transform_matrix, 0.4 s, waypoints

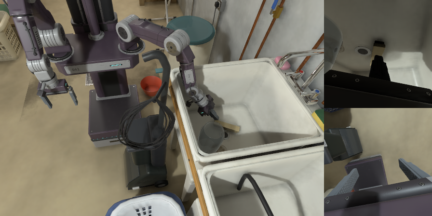R 322 -183 743, 0 0 -100, 0 -100 0, 110. L 424 610 569, 27 59 -76, -86 51 9, 0. Camera 1019 164 1567, -58 12 -81, 18 98 2
right matrix: 1.000 0.000 -0.002 0.322 0.000 -1.000 -0.002 -0.183 -0.002 0.002 -1.000 0.743; gripper: 0.110
left matrix: -0.437 -0.858 0.269 0.424 -0.630 0.506 0.589 0.610 -0.642 0.088 -0.762 0.569; gripper: 0.000

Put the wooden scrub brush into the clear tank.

right matrix: 1.000 0.000 -0.001 0.322 0.000 -1.000 -0.001 -0.183 -0.001 0.001 -1.000 0.742
left matrix: -0.439 -0.858 0.268 0.423 -0.631 0.506 0.588 0.610 -0.640 0.089 -0.763 0.568; gripper: 0.034
